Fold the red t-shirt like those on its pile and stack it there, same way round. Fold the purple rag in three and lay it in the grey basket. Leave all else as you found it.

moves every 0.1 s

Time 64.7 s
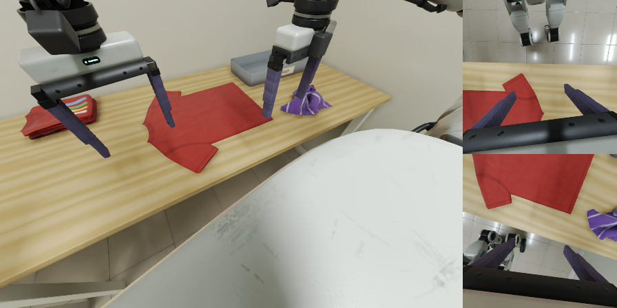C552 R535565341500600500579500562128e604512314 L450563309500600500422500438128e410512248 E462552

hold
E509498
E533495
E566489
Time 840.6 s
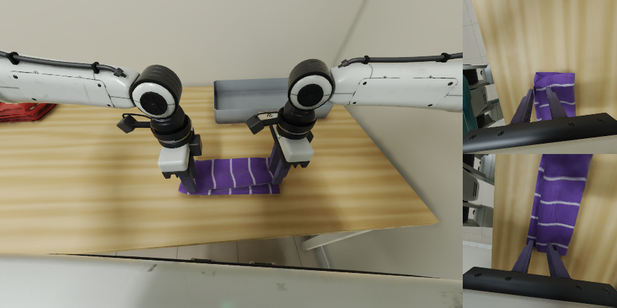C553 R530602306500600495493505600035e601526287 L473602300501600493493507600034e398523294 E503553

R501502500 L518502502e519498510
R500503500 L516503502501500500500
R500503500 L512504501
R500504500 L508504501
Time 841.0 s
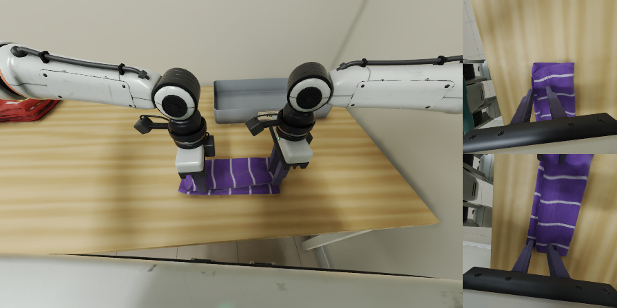C553 R531603306500600495493505600035e601526287 L480603300500600494493506600034e405522298 E503553

R500505500 L504505501
R500506500 L501506500
R500507500 L500507500
R500508500 L500508500
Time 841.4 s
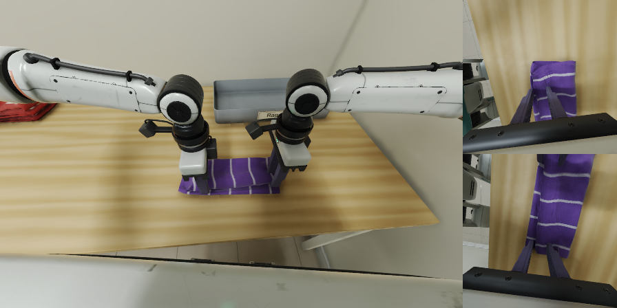C553 R531606306500600495493505600035e601527287 L480606300501600494493506600034e406524299 E503553

R500509500 L500509500
R500509500501500500494 L500509500500500500494
R500506500 L500506501
R500502501500500500489 L500503501500500500490
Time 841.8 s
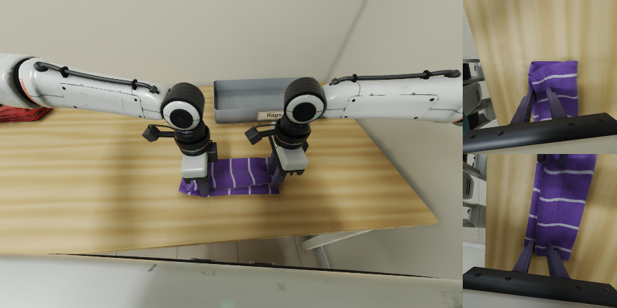C553 R531608306500600496493504600024e601529287 L480609301501600494493506600026e407526299 E503553

R500501502 L500501502
R500501503499500500494 L499501502500500500493
R499501503 L499501503
R499501503499500500495 L500501503499500500497
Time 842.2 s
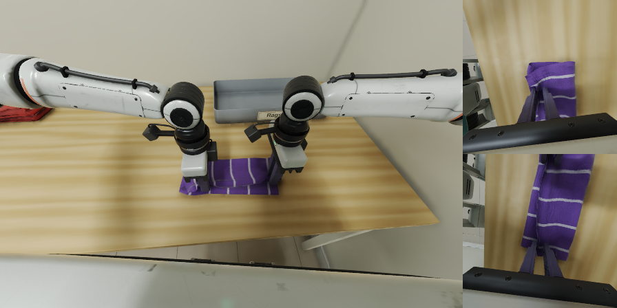C553 R530608307500600495493505600013e601529288 L480609302501600494493506600014e406526299 E503553

R500501503 L500501503
R500501503499500500494 L500501503499500500493
R500501504499500500494 L499501504499500500493
R500501505498500500495 L499500505499500500495
